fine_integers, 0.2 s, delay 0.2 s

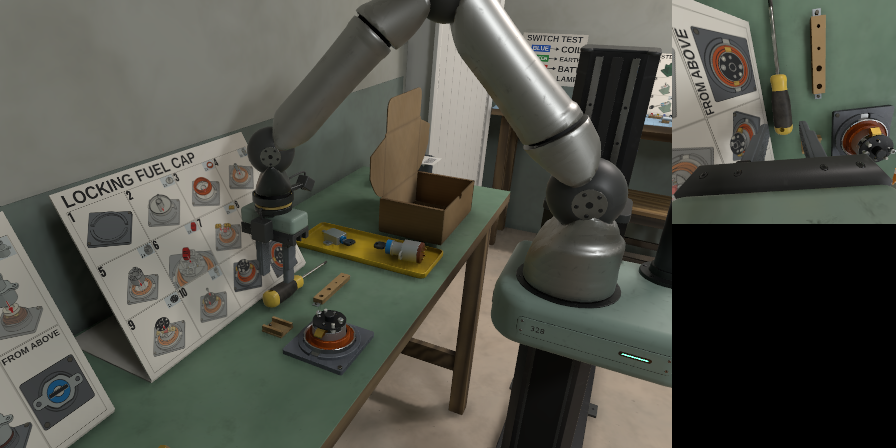R 241 -460 866, 0 0 -100, 3 100 0, 42. Base. Camera 915 37 1327, -80 -44 -40, -49 87 1
24119,-45954,86599,-494,-31409,-41,4245,0,0,0

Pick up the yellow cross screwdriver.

24090,-45996,82790,-493,-31409,-31,4245,11,1,0
